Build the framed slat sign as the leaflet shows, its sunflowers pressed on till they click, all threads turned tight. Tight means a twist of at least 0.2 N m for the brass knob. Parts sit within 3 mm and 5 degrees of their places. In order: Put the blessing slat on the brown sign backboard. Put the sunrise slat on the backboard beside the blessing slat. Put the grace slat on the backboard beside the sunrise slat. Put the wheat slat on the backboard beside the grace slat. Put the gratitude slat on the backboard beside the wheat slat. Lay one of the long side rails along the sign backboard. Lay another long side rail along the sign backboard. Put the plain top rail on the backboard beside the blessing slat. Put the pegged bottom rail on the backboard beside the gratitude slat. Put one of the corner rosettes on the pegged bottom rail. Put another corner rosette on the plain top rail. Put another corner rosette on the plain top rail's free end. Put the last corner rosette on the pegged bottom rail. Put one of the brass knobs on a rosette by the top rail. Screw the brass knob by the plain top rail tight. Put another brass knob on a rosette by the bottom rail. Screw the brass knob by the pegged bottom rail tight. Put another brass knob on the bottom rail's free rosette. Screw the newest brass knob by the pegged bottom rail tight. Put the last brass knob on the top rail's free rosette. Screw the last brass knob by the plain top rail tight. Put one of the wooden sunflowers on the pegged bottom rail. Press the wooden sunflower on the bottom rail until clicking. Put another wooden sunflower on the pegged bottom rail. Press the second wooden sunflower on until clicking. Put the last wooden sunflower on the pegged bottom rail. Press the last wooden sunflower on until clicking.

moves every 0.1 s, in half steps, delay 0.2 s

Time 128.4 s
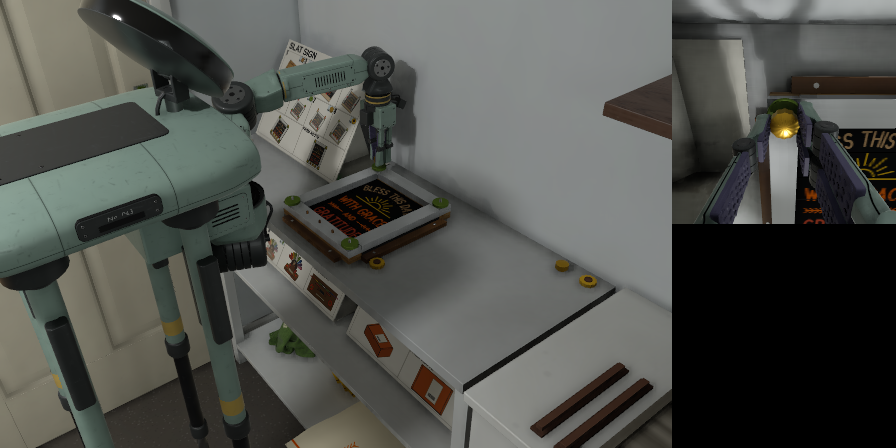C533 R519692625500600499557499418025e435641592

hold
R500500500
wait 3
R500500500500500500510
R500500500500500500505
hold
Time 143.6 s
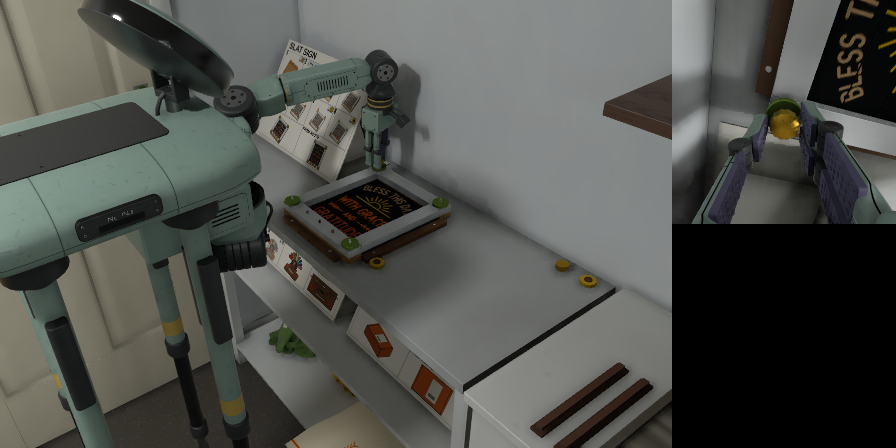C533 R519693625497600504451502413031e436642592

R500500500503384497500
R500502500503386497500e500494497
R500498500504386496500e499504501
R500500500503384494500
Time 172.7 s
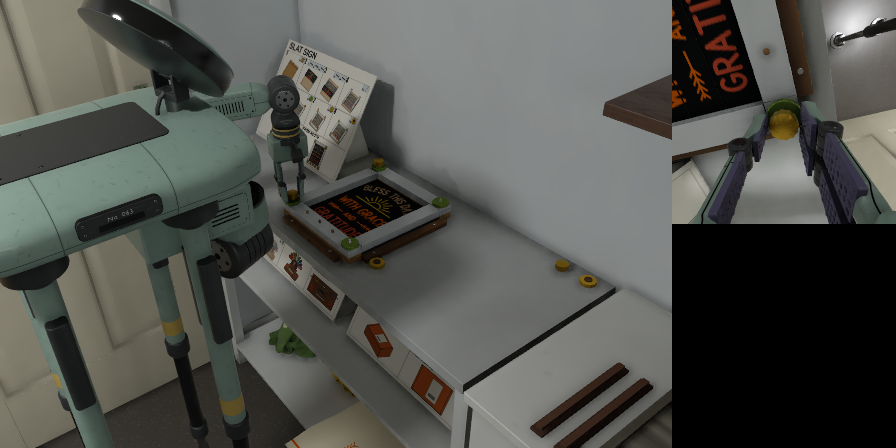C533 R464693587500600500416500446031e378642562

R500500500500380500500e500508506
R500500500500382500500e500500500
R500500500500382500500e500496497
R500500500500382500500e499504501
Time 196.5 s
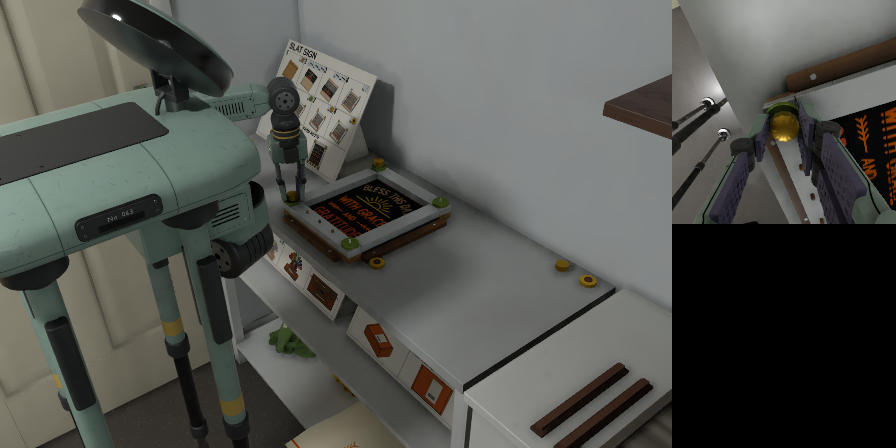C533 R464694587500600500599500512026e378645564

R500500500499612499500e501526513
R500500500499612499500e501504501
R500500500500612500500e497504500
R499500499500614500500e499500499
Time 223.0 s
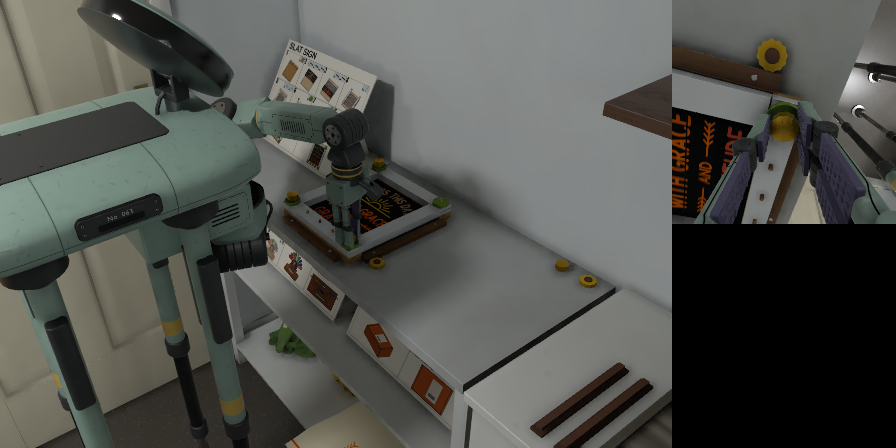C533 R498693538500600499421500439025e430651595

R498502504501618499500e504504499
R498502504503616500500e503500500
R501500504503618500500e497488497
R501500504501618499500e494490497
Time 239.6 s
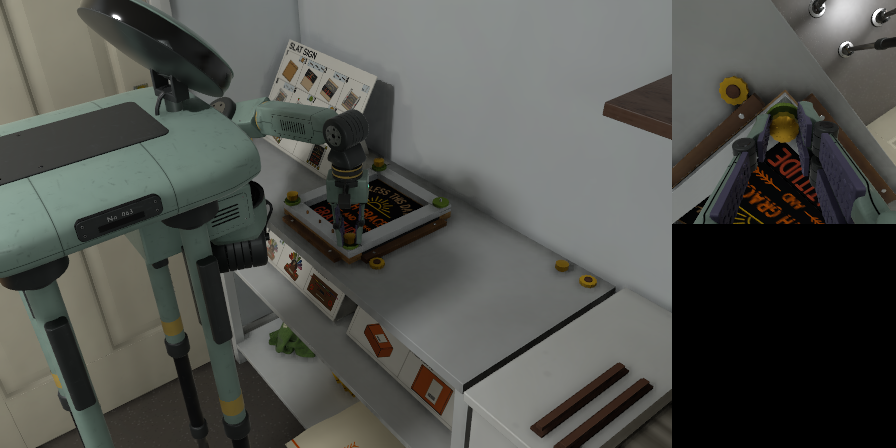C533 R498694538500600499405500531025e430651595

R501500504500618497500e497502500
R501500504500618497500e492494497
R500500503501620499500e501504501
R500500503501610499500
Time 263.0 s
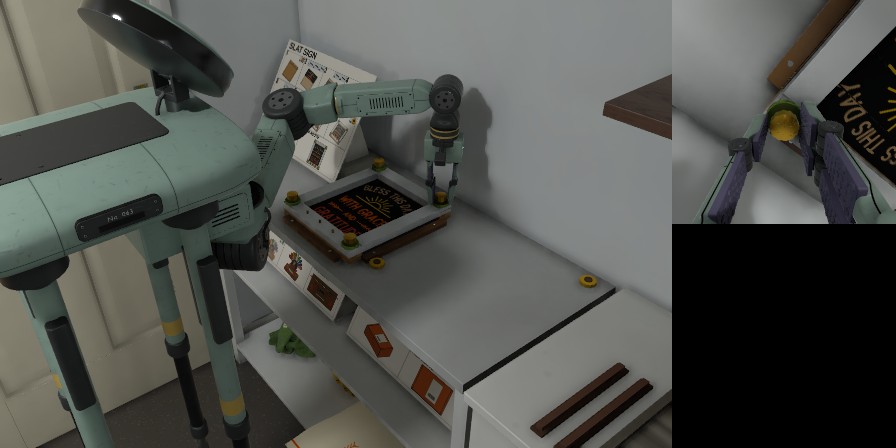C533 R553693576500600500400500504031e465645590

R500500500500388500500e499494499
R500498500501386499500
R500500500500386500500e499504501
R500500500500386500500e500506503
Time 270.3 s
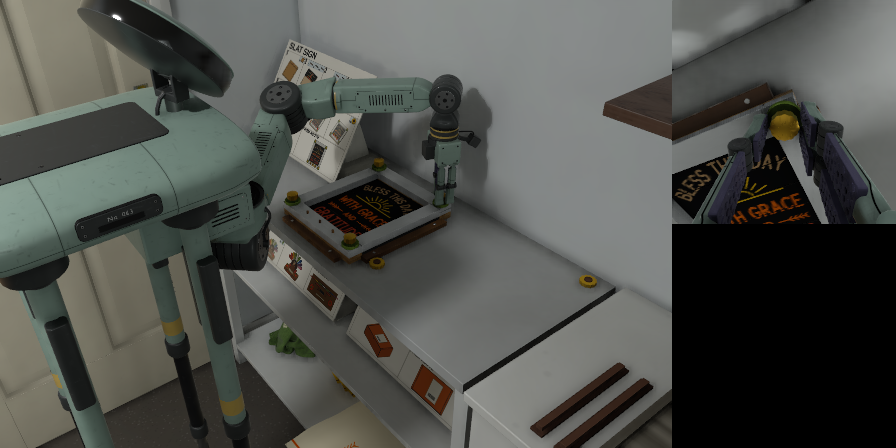C533 R553693577500600500539500408031e464641589

R500502500500384500500e499498499
R500500500500384500500e501504501
R500500500500382500500
R500500500500382500500e503506503
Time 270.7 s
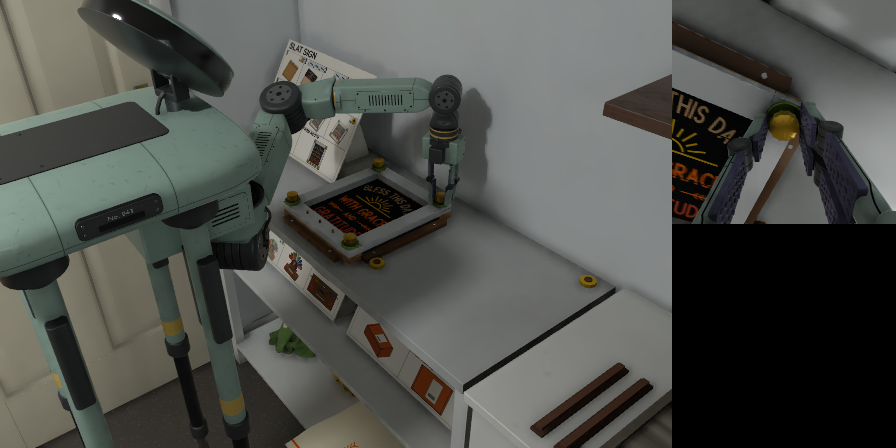C533 R553693577500600500595500467031e464642590

R500498500500382500500e501504501
R500500500500388500500
R500500500500428500500
R500500500500478500489
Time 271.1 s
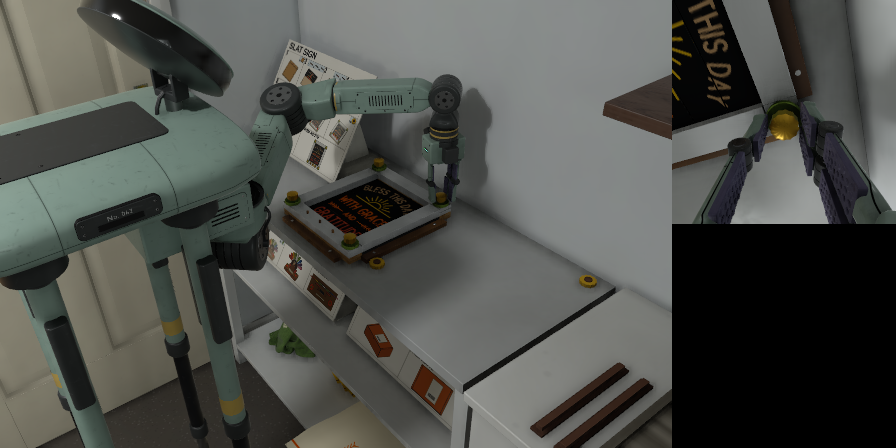C533 R553693576500600500588500548031e464641589

R500500500500542500500
R500500500500590500500
R500500500500614500500
R501500501500618500500
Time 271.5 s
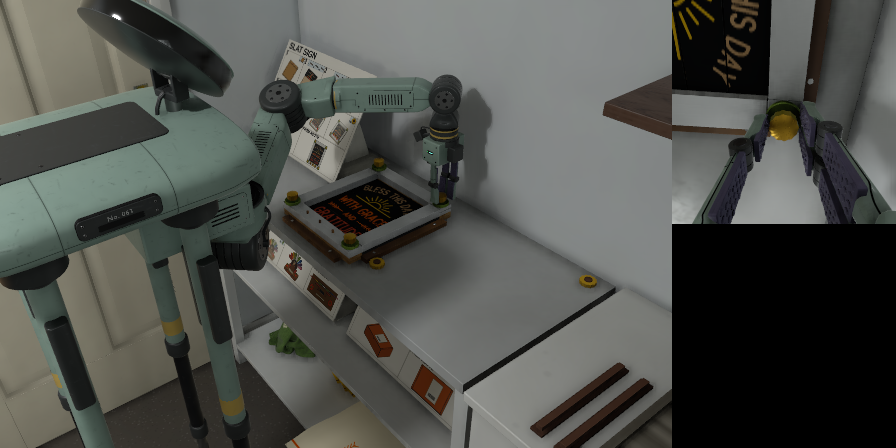C533 R553693576500600500587500549026e464642590

R501500501500616500500
R501500501500620500492
R501500501500618500500
R501500501500618500500e507532507
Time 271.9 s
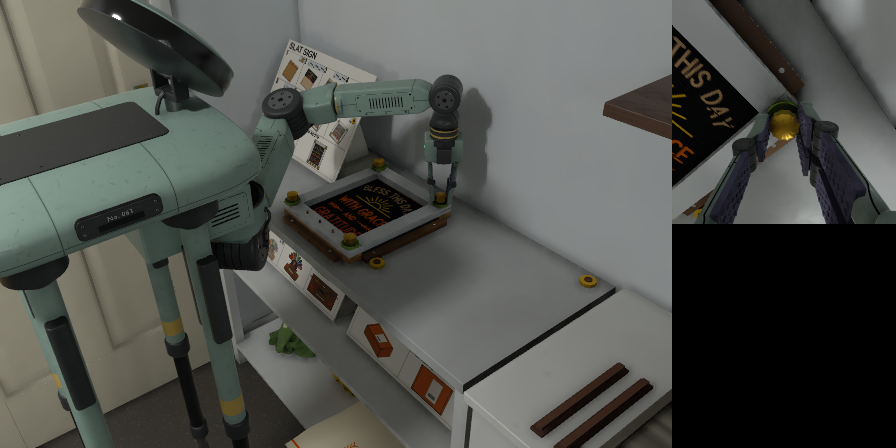C533 R553693576500600500595500469025e465648591

R500500500500616500500
R500500500499620499500e499502501
R500500500499618499500
R500500500499618499500
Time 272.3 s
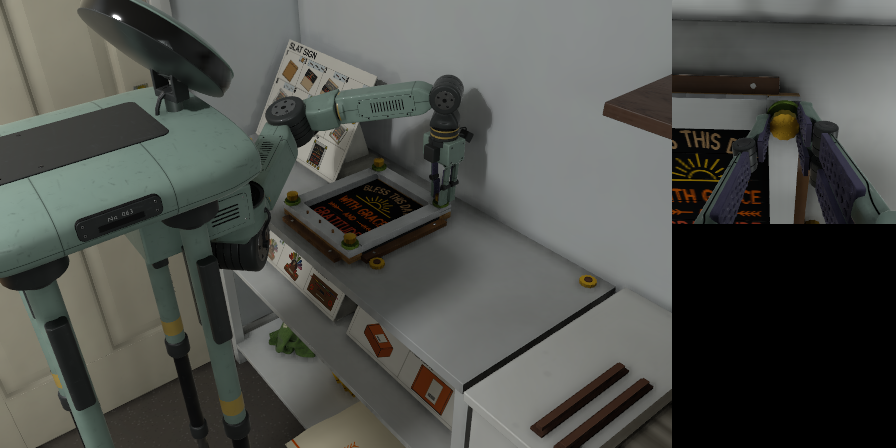C533 R553693577499600500541500409025e466652592

R500500500500618500500e499496499
R500500500500620500500
R500500500500618500500e503502500
R500500500499620501500e500498500
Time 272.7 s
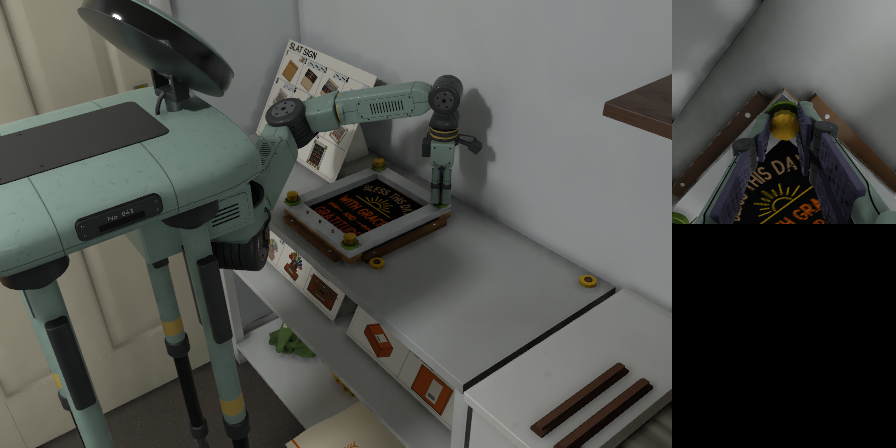C533 R553694577500600500460501408025e466651592

R500500500499616501500e499492499
R500500500500618500500
R500500500500618500500e503504500
R500500500500618500500e500492497
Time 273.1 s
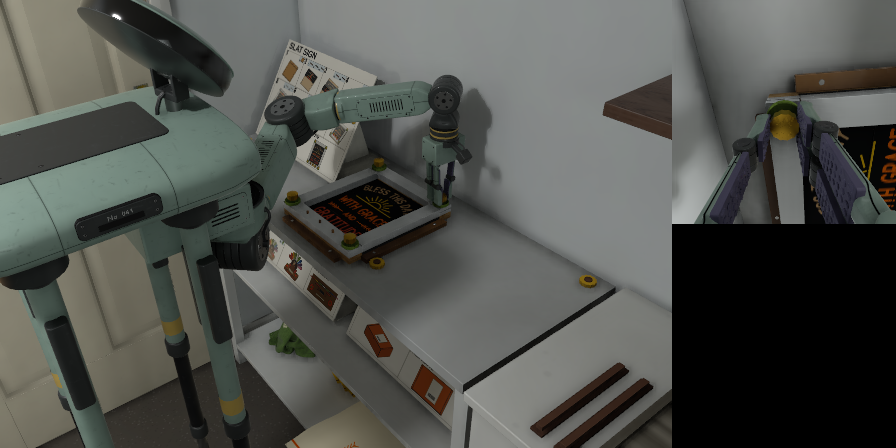C533 R553694577500600500405501468025e466652593

R500500500501618501500
R500500500501616501500
R500500500500616500500e503500500
R500500500500618500500e500488497
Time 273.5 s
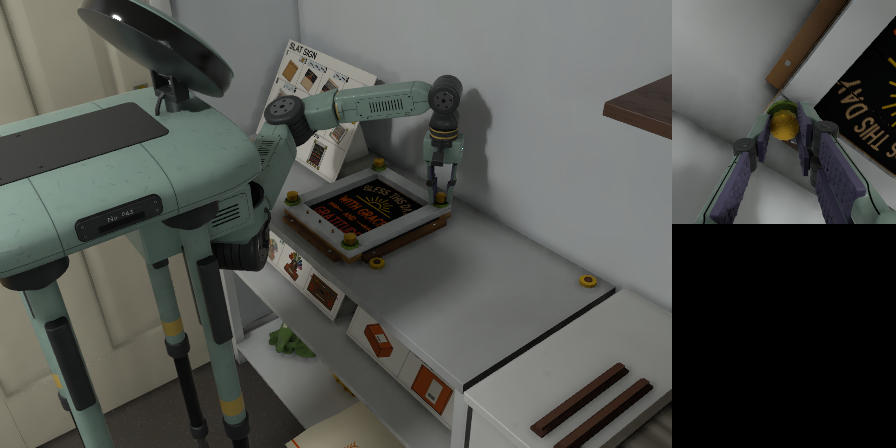C533 R553694576500600500413500549025e466652593

R500500500500618500500
R500500500501610501510
R500500500501570501506
R500500500500530500500
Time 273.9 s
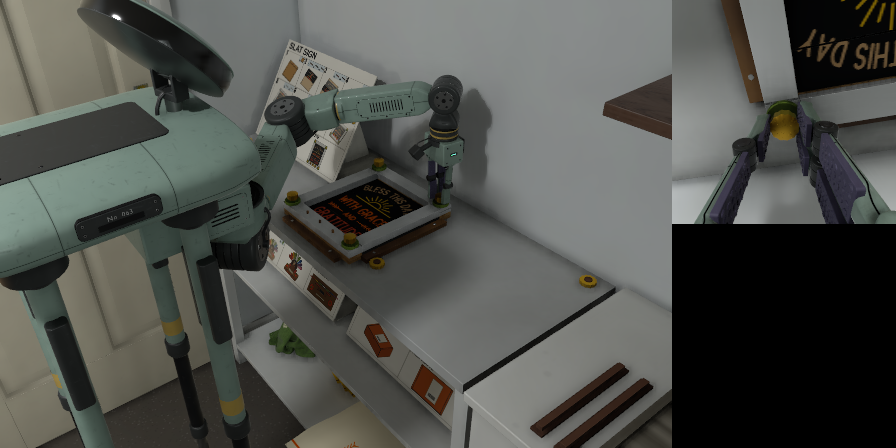C533 R553694576500600500478500597025e466653593

hold
hold
hold
R500500500500454500500
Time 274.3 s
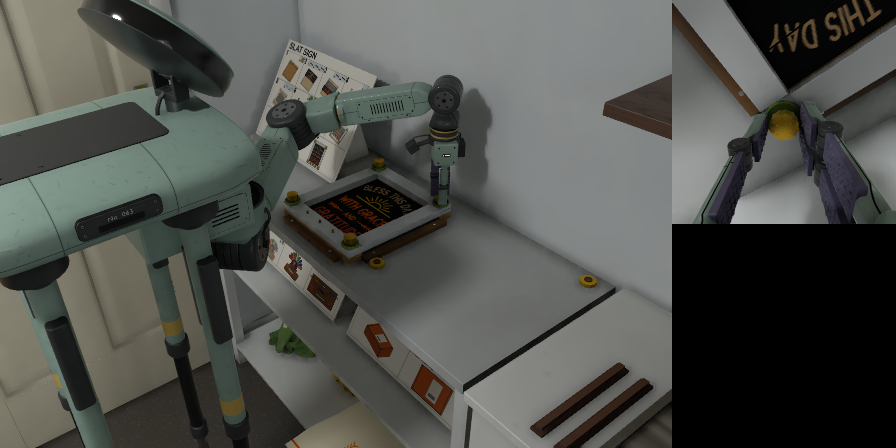C533 R553694576500600500500500600031e467654593

R500500500500408500500
R499500501500384500500
R500500500500384500500
R500500500500384500500
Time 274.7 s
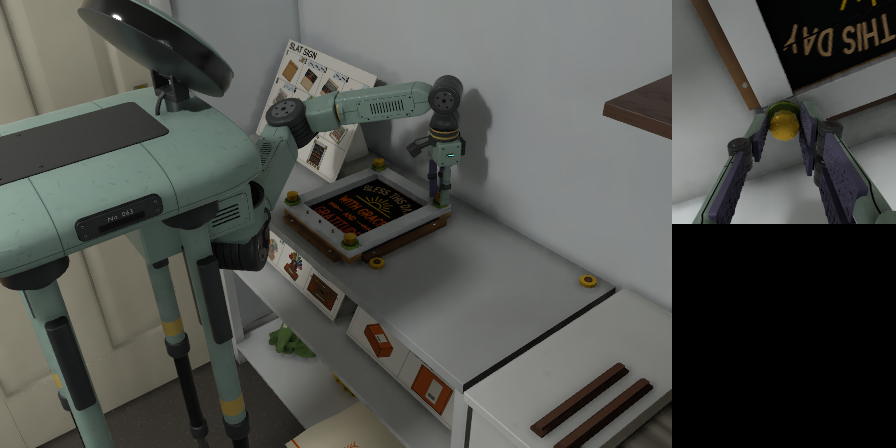C533 R553694576500600500460500592031e466651592

R501498501500384500500
R500500500500384500500
R500500500500382500500e493466490
R500500500500386500500
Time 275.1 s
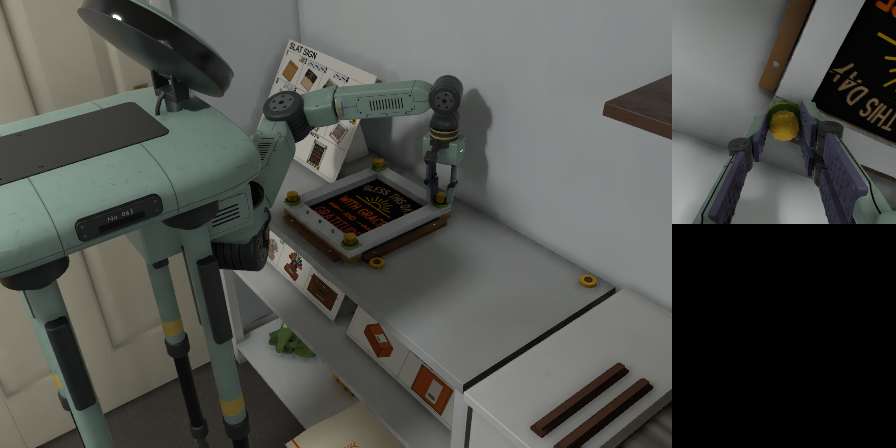C533 R553694577500600500405500532031e465646591

R500498500500386500500e497492497
R500500500500386500500
R500502500500386500500e499496499
R500498500501386499500e500504503
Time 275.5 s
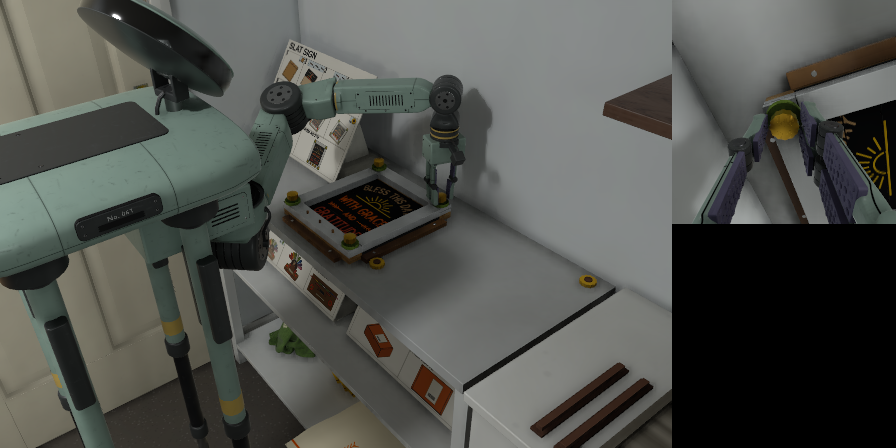C533 R553694576500600500412500452031e464642590

R500500500501384499500
R500502500500386500500e500502500
R500500500500384500500e500502500
R500500500500384500500
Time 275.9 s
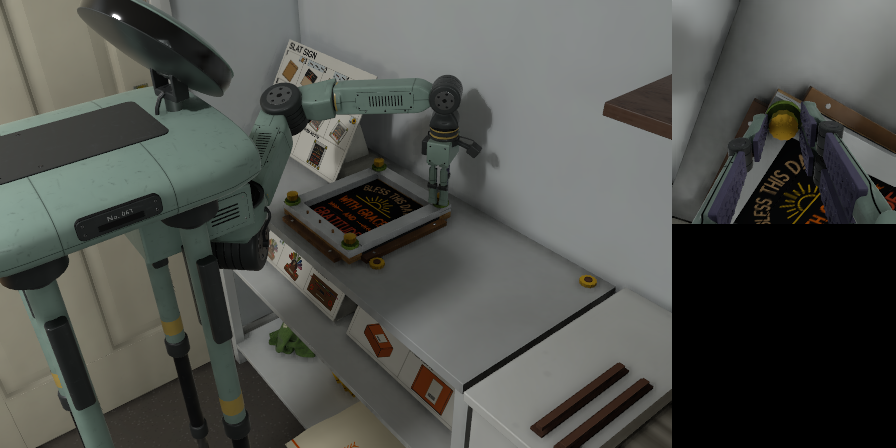C533 R553694577500600500475500403031e464642589

R501498501500382500500e500500500
R500498500500384500500e501502501
R500502500500384500500e501510504
R500500500500386500500e501504501
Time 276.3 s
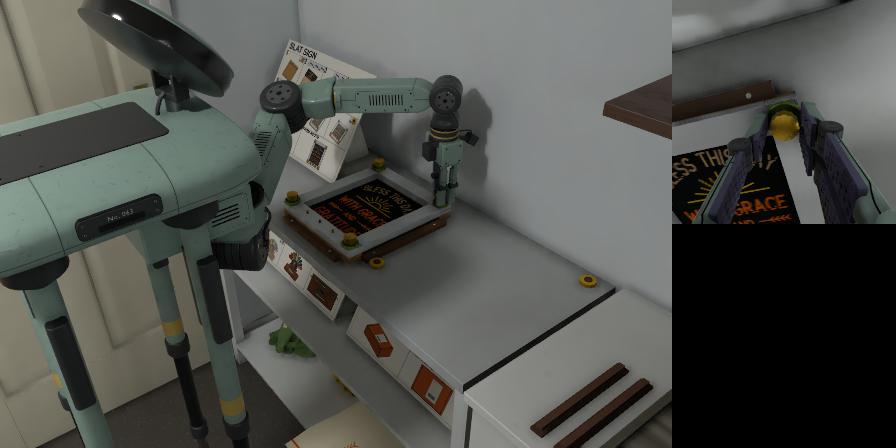C533 R553693577500600500554500416031e464642590

R500500500500384500500
R500500500500386500500e500500500
R500500500500382500500e499502501
R500502500500384500500e500498500
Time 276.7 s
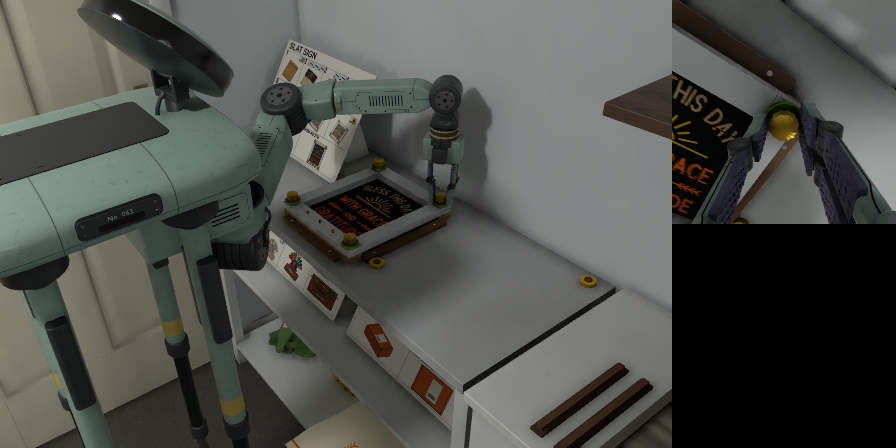C533 R553694577500600500598500482031e464642589

R500500500500392500500e501502501
R499500499500428500500
R500500500500478500486
R500498500500540500500
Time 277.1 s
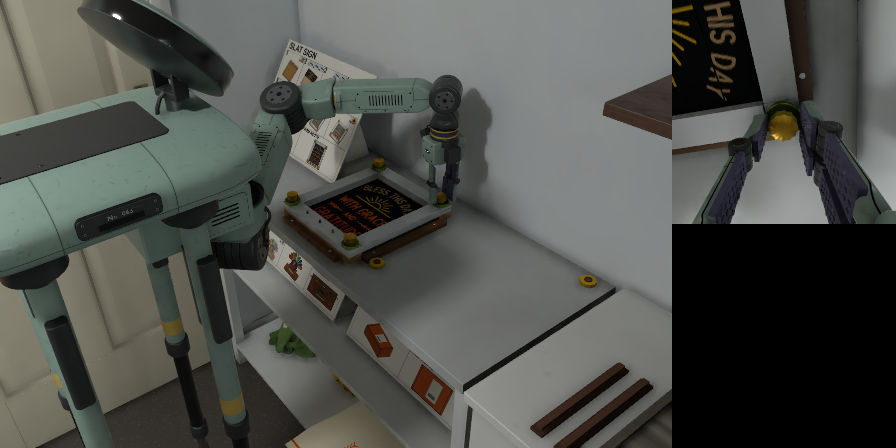C533 R553694576500600500583500556031e464642590

R500500500500586500500
R500502500500610500500e507534510
R501502501500612500500
R501502501500612500500
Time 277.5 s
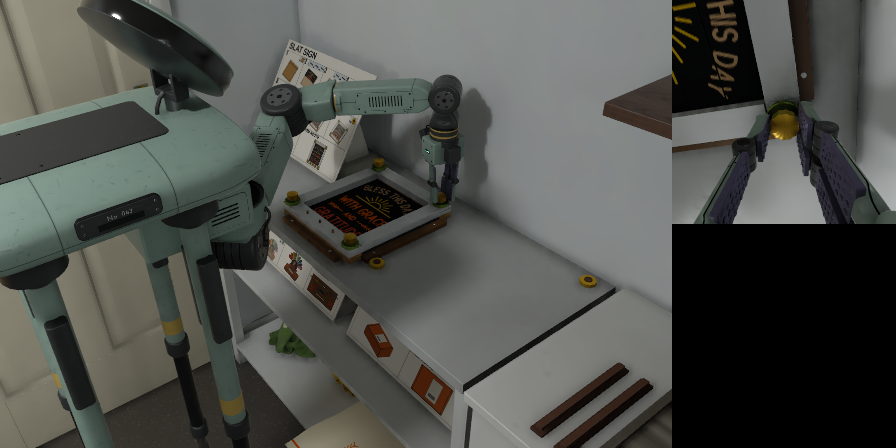C533 R553693576500600500597500525026e465646591

R501502501500610500500
R500502500500612500500
R500502500500614500500
R500502500500612500500e497498500
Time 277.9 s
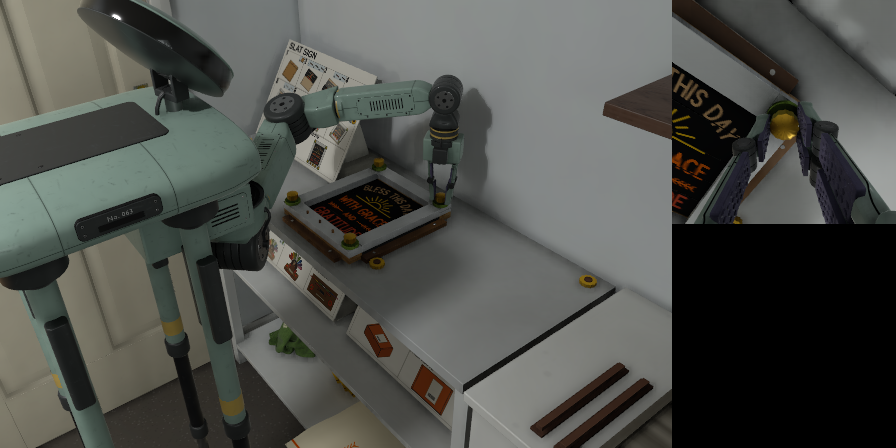C533 R553694577500600500586500448025e466651592

R500502500500612500490
R500502500500614500500
R500502500500612500500e500500500
R500502500500612500500e499492499
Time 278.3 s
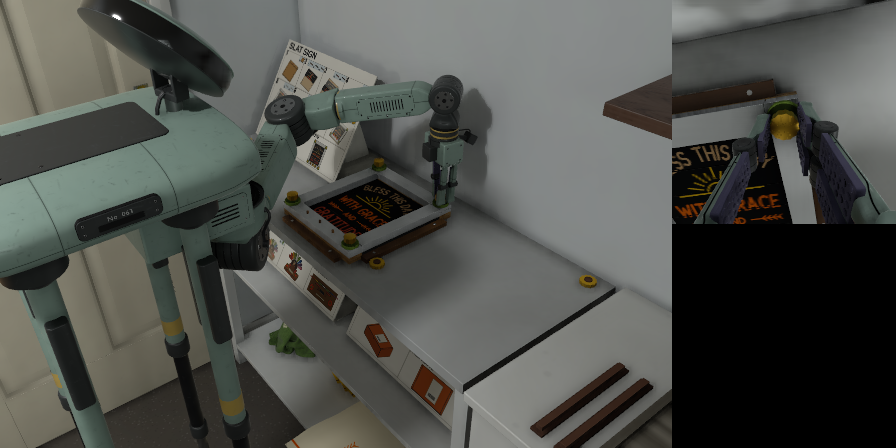C533 R553694577500600500523500403025e466652592

R500502500500612500500
R500502500499612501500e501508501
R500502500499614501500e499494499
R500502500500612500500
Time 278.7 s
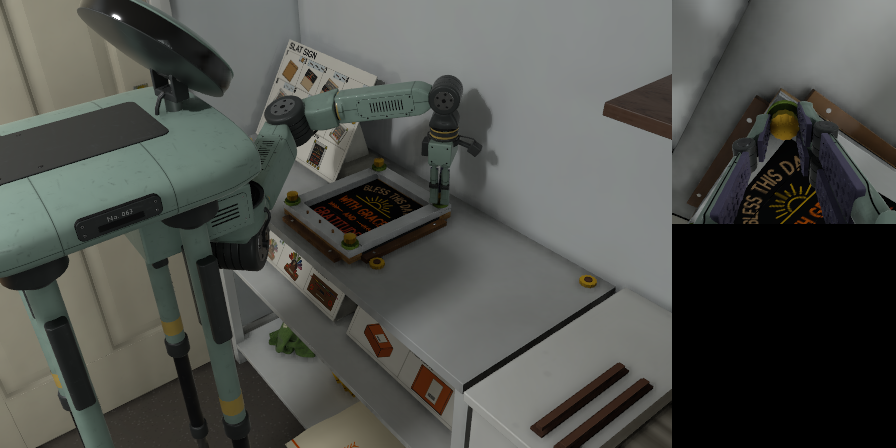C533 R553694577500600500447501416025e466652592

R500502500500612500500
R500502500500614500500e500500500
R500502500500614500500e497488497
R500502500500612500500
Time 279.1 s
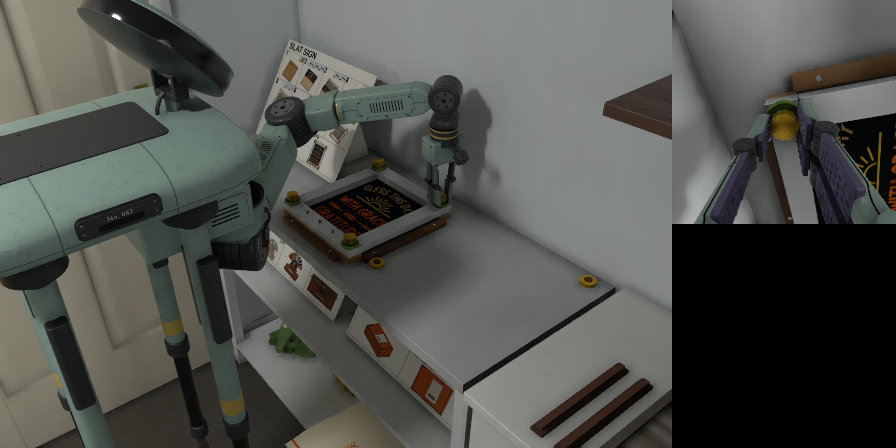C533 R553694576500600500402501479025e466652593

R500502500501612501500
R500502500501612501500e501496499
R500502500500612500500
R500500500500614500500e501504501
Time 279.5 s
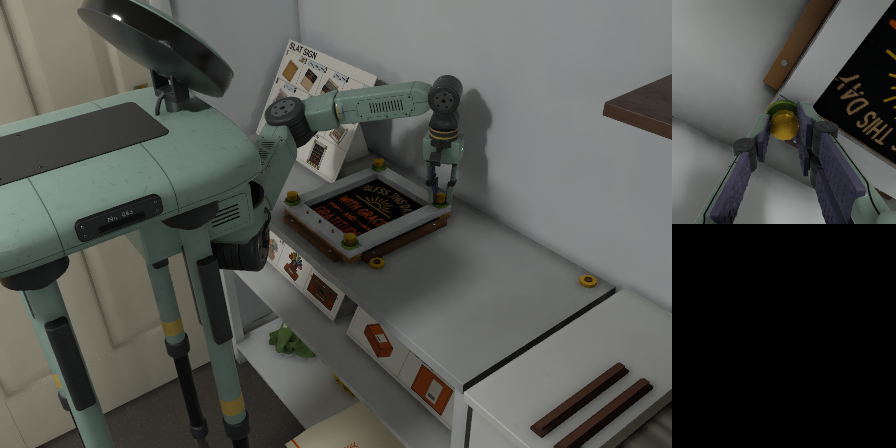C533 R553694576500600500416500555025e466652592

R501500501500606500500
R500500500500572500500
hold
hold
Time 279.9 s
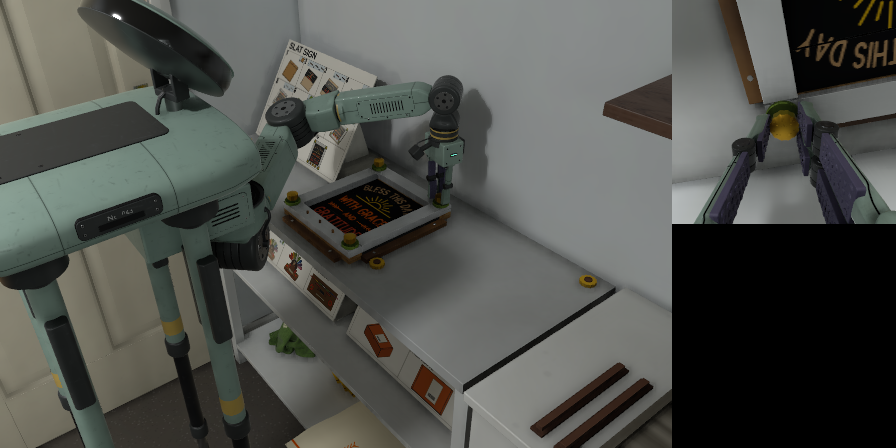C533 R553694576501600500476500597026e466654593

hold
R501500501500512500500
R501500501500520500500
R501500501500516500500
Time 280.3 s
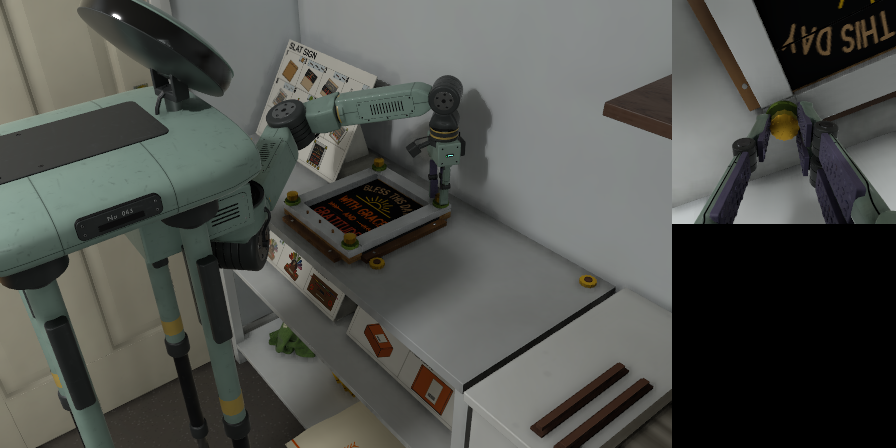C533 R553694576500600500482500598025e467654593

hold
hold
R501500501501502499510
R501500501501502499507
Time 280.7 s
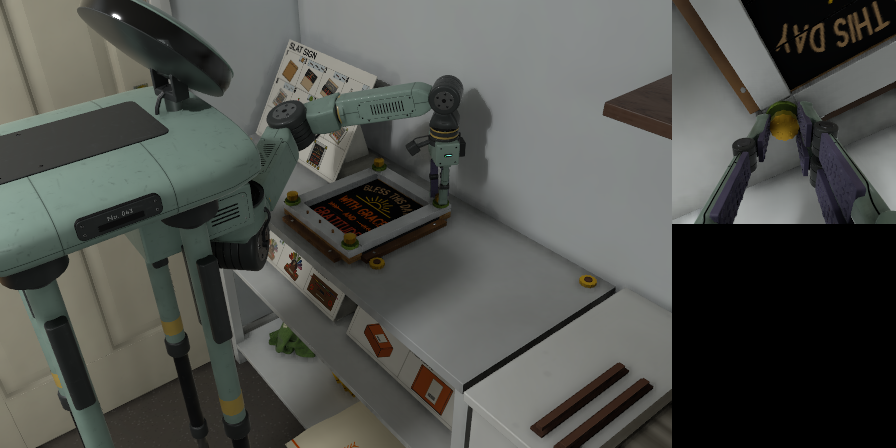C533 R553694576500600499490501600025e467654593

R500500500
hold
R499498499
R500480494
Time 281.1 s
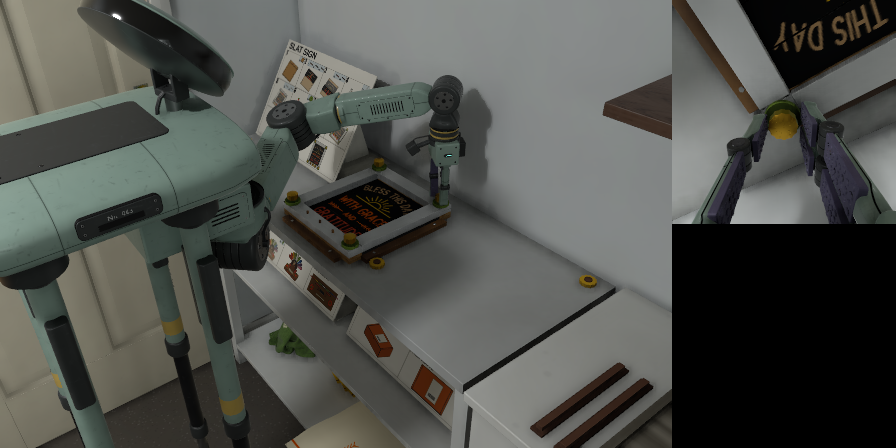C533 R553694577500600500491500600032e467654593

R503464483500496500506
R511466451501492499500
R521482417502486496500
R539496401500484494500
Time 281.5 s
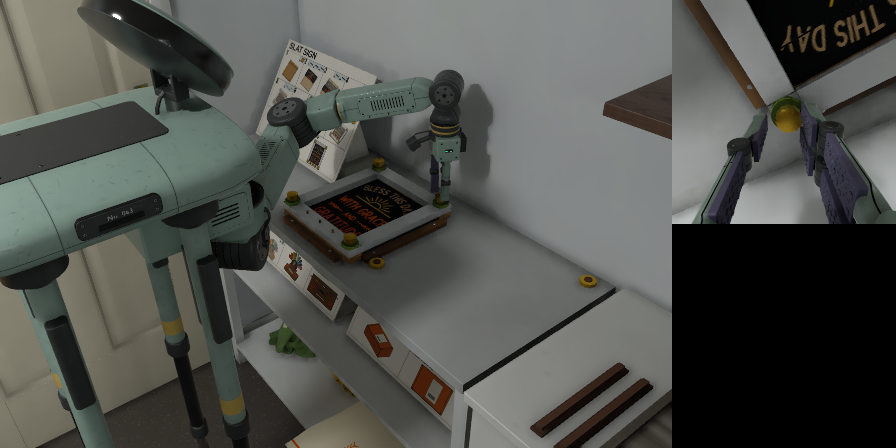C533 R554688572501600500488500599035e469651592

R557502400500484494500
R571504409502484496500
R579504412500482494500
R580502416500482494500
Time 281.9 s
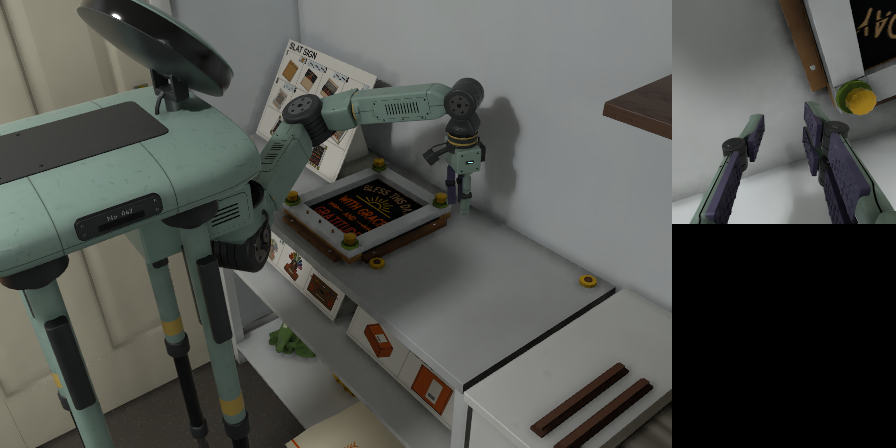C533 R565688553504600502477499597038e481648585

R582502421500482494500
R586502422502484493500
R587504424502484493500
R587504426502484493500
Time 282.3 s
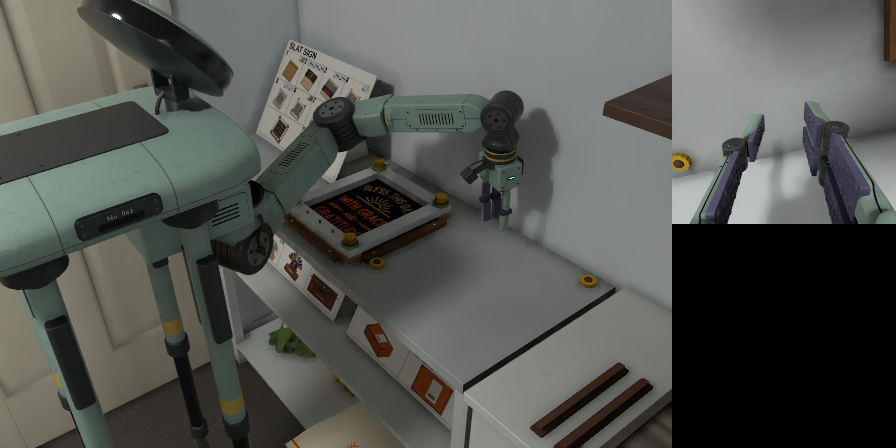C533 R582689536507600503465500594038e499647573

R590504426502482493500
R590504426502482493500
R589506428503482494500
R584516432503484494500
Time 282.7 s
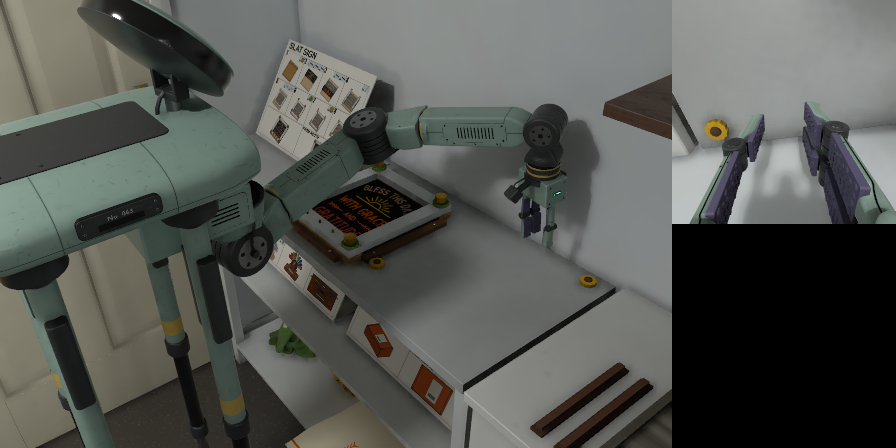C533 R601689521510599505454500589038e514647555

R574524442503486494500
R558536457503488494500
R539542472503490494500
R520532489
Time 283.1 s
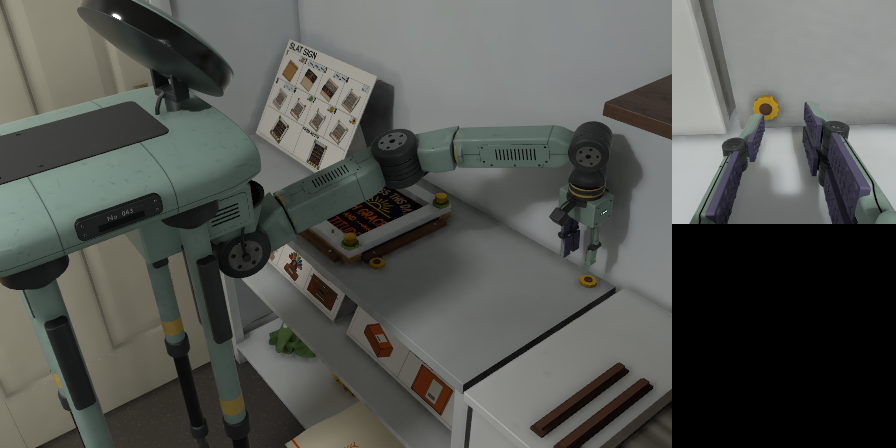C533 R616694509511599508445500583038e526651534

R507512499500498497500
hold
hold
R499522499
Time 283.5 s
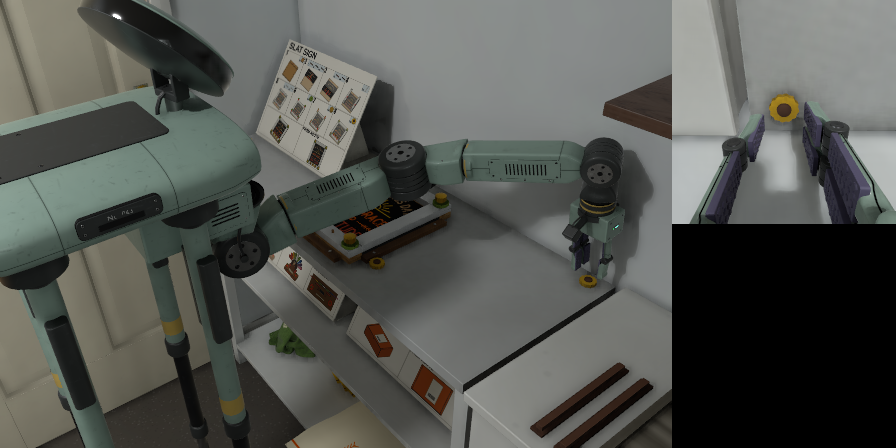C533 R618698508512599509442500582038e527653532

R499538499
R497540500
R499528501
R500514500
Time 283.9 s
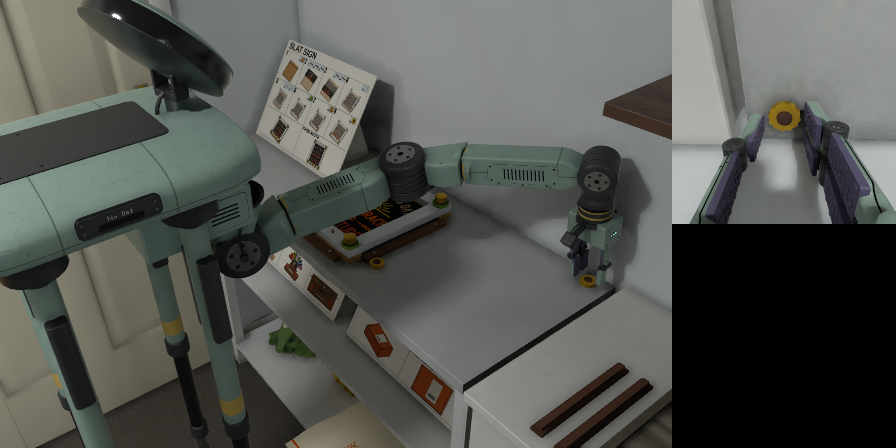C533 R618703507513599509443500582038e527655534

hold
R500504500500500500489
hold
hold
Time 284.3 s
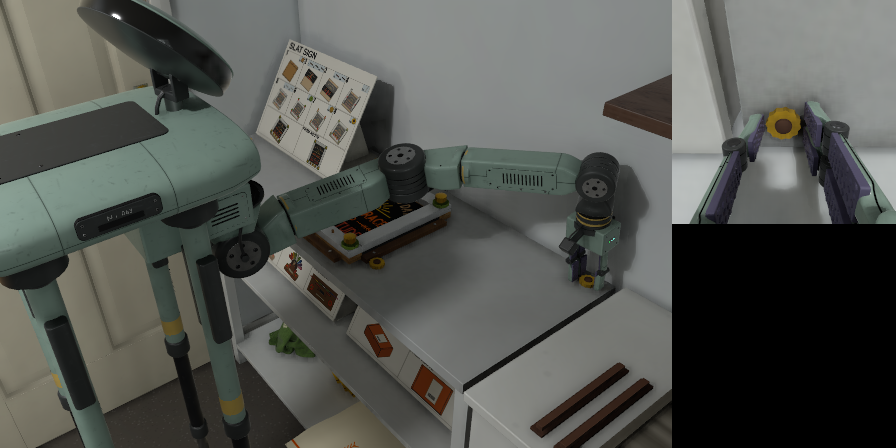C533 R618705507513599509442500582037e527656534

hold
R501504499500500500493
hold
hold
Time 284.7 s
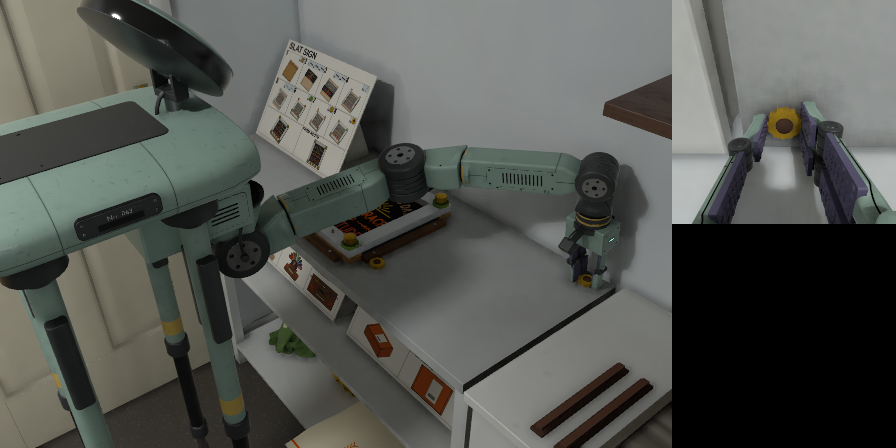C533 R618705508512599509442499582031e527656534

hold
R501480499
R496454501499502499500
R474428510499504499500
R451422524500506500500
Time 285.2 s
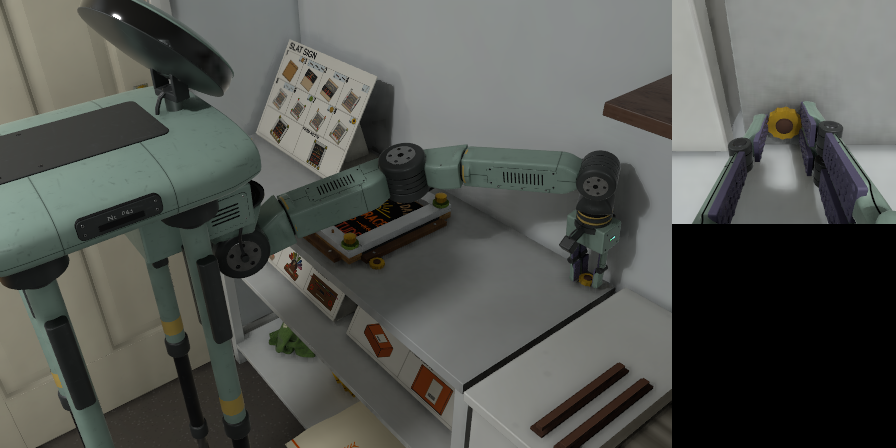C533 R618701507513599509443500582030e526654534

R428438535500508500500
R409460544500508503500
R401480549500508503500
R397492550500508503500
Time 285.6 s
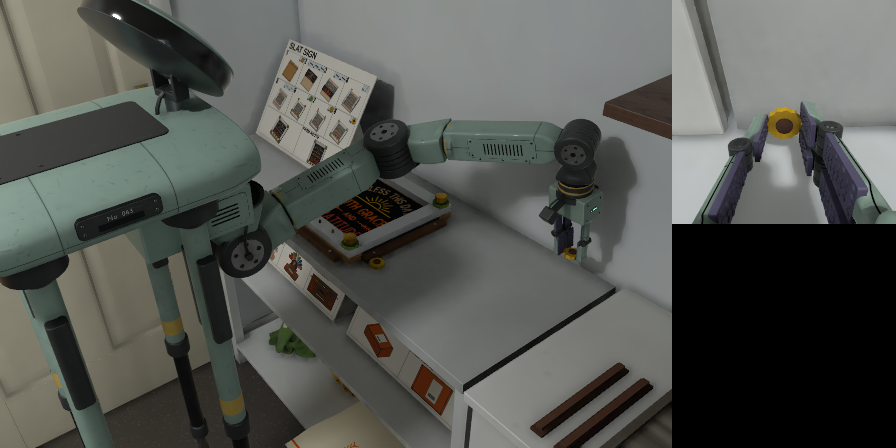C533 R604688513515599509447500585030e517646550

R395500549500508503500
R394500550498506504500
R397500550498506504500
R397500550500508503500
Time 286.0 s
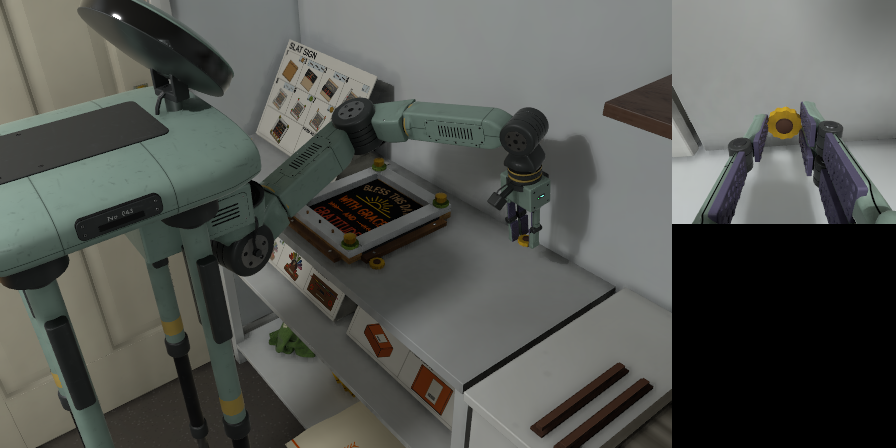C533 R583687523515599508452500588030e501643569

R397500548500508503500
R395500549500508503500
R395502549500508503500
R394502548500508503500
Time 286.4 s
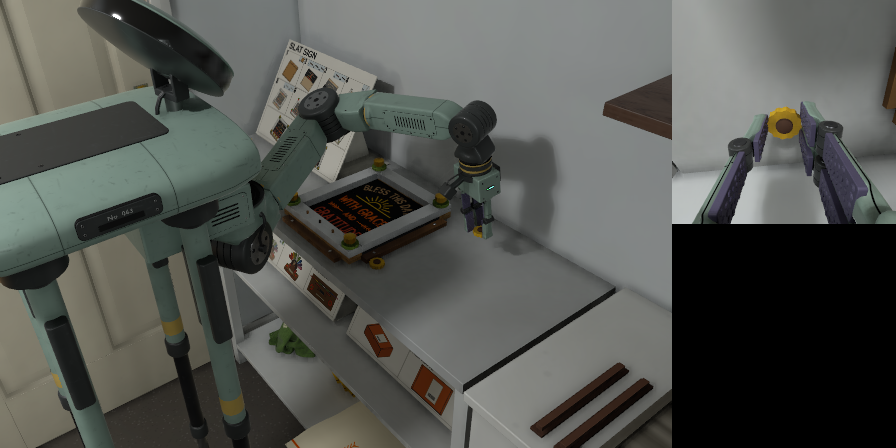C533 R562687533515599507456500590030e482643583

R392500546500508503500
R394500545500508503500
R393500543500508503500
R393500540500508503500
